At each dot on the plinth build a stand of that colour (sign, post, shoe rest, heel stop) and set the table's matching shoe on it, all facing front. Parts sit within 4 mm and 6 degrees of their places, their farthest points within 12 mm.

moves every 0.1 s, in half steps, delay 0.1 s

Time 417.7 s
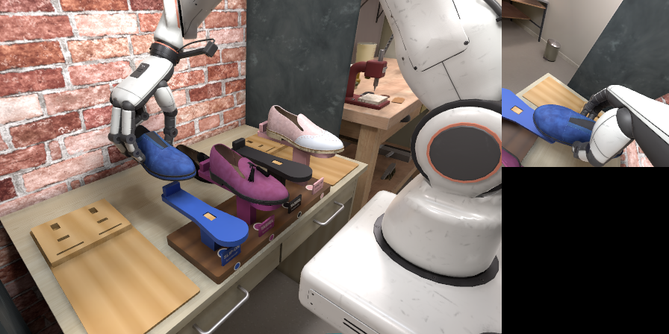C528 R449568398502600501432502427055t522528676i534606678m509603678r486560580l469560572e539458363

R598506414498498500500
R593518420498498500500
R578536433498498500500
R560548447
R537552469
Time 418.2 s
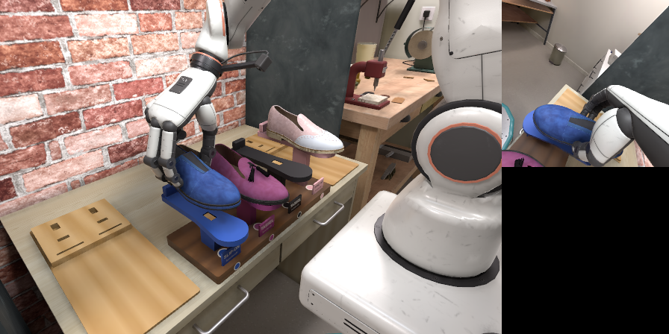C528 R472574377500600501433501426055t522528676i534606678m509603678r486560580l469560572e555450350

R519544486
R509526494
hold
R502498500
hold
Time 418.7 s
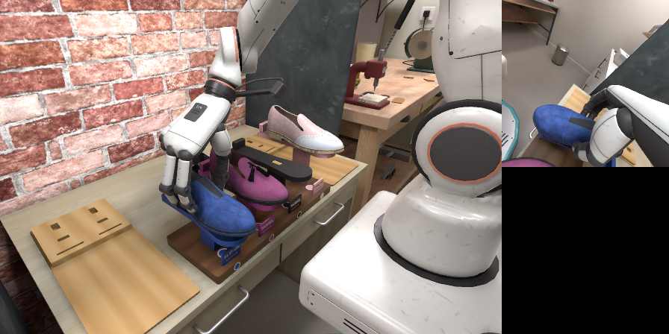C528 R475582374501600500433501426055t522528676i534606678m509603678r486560580l469560572e553451352

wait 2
R500500500
R499502504
R497506505
R497506503498500498500
R500508502
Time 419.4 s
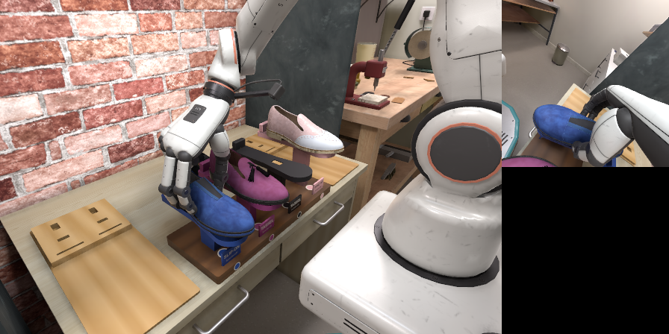C528 R475583375502600500433501426055t522528676i534606678m509603678r486560580l469560572e551452353

R502508502500500500500
R502508500502500502500m499488497r500501499
R502506500
R502508500
R504510501502500502500
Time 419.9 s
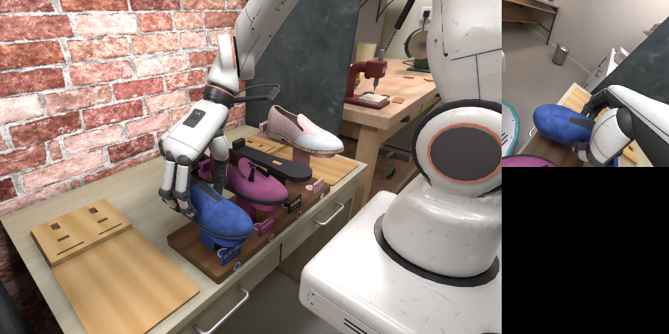C528 R474585375501600500433501426054t522528676i534606678m509602678r486561579l469560572e550452354

R502498500500500500500
hold
hold
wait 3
Rt501518497i499491499m500491498
Rt500506499i500497499m500497499
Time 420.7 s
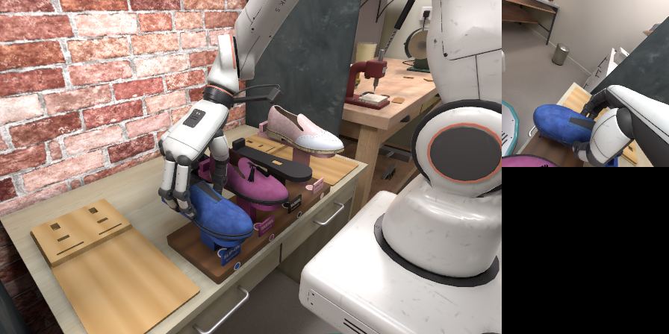C528 R474585375501600500433501426055t521528676i534606678m509603678r486561579l469560572e550452354

Rt500499500i500501500m500501500
Rt500499500i500501500m500501500
Rt500499500i500502500m500501500
Rt500499500i500502500m500502500
Rt500496500i500505500m500507500r500499502l500499502
Rt500494500i500508500m500511499l500500504
Rt500494500i500506500m500508500r500497509l501498505
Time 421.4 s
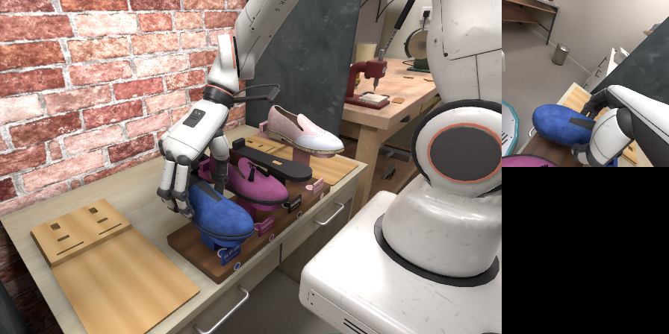C528 R474585375501600500433501426070t521521676i534613678m509612678r486560581l468559574e550452354

Rt500497500i500501500m500503500r500498506l502497508
Rm500499500r500496506l501498505
Rt500501500r500498504
Rr500499504l500500502
Rl500500502
